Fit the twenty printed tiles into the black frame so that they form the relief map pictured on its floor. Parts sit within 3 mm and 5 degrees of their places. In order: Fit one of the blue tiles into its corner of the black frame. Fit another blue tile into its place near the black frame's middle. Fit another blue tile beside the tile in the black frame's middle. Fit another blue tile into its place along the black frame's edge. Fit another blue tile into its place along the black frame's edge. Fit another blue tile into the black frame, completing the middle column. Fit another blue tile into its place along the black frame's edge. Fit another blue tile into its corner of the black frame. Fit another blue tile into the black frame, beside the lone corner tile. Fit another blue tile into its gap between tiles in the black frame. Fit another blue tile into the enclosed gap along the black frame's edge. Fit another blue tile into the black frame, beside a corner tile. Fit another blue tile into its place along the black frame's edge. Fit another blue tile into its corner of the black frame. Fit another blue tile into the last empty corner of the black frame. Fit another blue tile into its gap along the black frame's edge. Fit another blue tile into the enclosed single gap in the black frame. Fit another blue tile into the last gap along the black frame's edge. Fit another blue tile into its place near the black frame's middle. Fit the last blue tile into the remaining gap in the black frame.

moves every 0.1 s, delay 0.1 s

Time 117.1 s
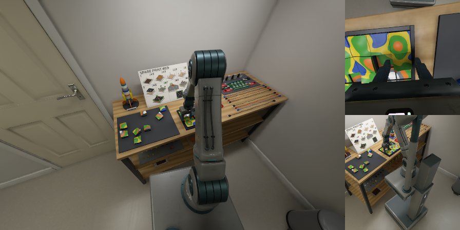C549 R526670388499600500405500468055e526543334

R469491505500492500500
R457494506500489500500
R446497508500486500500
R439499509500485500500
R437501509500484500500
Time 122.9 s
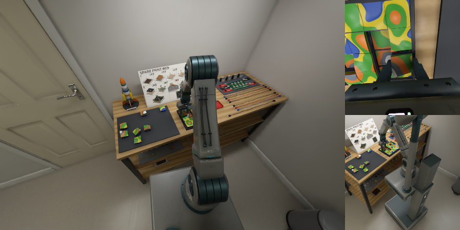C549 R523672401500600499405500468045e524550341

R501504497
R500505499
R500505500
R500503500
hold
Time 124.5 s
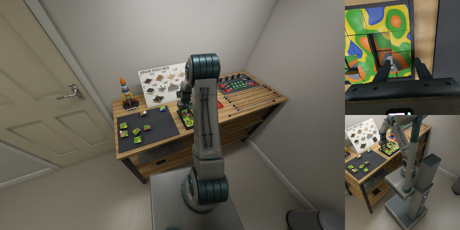C549 R523669400500600499405500468056e524548339

R487486494500498500500
R475489489500496500500
R463493483500495500500
R451495479500493500500
R444497475500492500500
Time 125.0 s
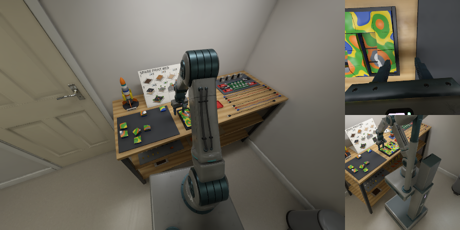C549 R510662394500600499408500462056e520543333

R442499475500491500500
R442502474500491500500e472497487
R442503474500491500500e471500488
R442504474500492501500e473502490
R443505475500492501500
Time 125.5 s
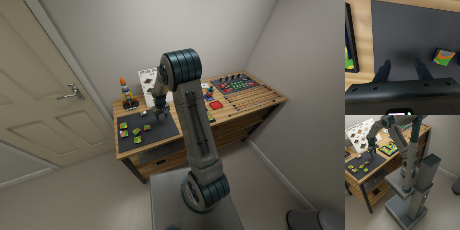C549 R482662381500600500414500448056e505540326

R443506475500491500500
R442506474500491500500
R443505475500492500500
R451505478500493500500
R460505482500494501500
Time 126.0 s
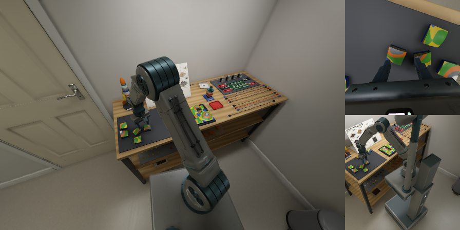C549 R447665367500600500424500434056e490544321

R473504488500496501500
R485502494500497500500
R493500497
hold
hold
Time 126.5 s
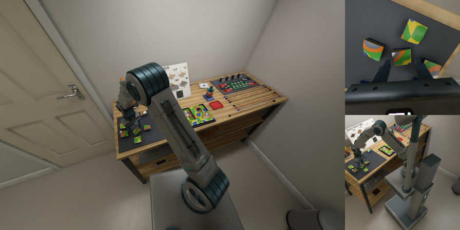C549 R437666362500600500428500430056e483547319

hold
R501501500
R501503500
R501505500
R501506500
R501505500
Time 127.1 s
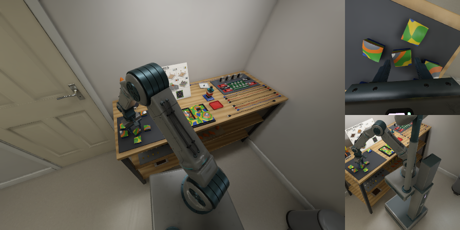C549 R437668362500600500428500430056e483548320

R500505500
R500505499501499500500
R500506499
R501506499
R501506500
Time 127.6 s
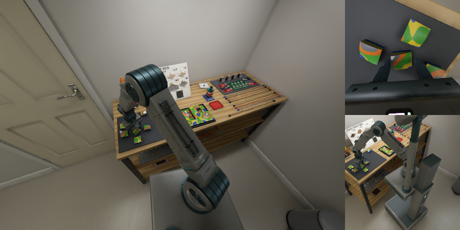C549 R437671362500600501429501430056e482549320

R501505500
R500505500
R500505500
R500504500
hold
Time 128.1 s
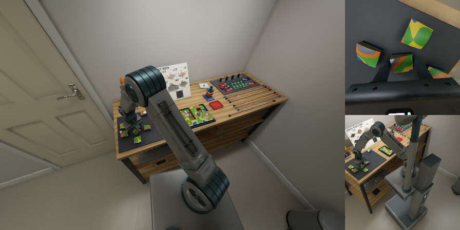C549 R437674362500600500429501430056e481550321

R500500500
hold
R500500500499500500460
R500500500499500500460
R500500500500500500460
R500500500501500500490
